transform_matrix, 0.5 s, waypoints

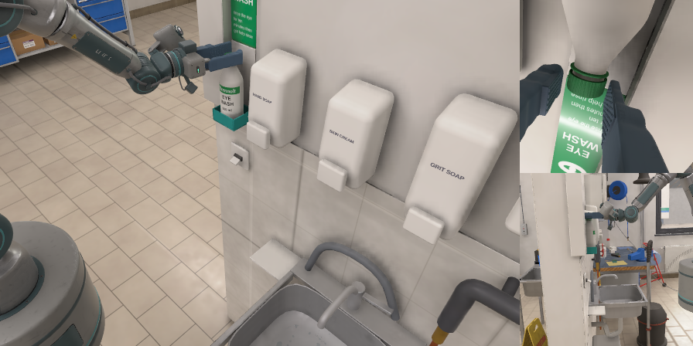R -4 709 1522, 20 98 2, -98 20 1, 49. Camera 748 12 1950, -51 57 -64, 73 68 2
matrix: -0.003 -0.981 0.196 -0.004 0.016 0.196 0.981 0.709 -1.000 0.006 0.015 1.522; gripper: 0.049

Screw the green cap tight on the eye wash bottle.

matrix: -0.005 -0.919 -0.395 -0.007 0.012 -0.395 0.918 0.695 -1.000 0.000 0.013 1.521
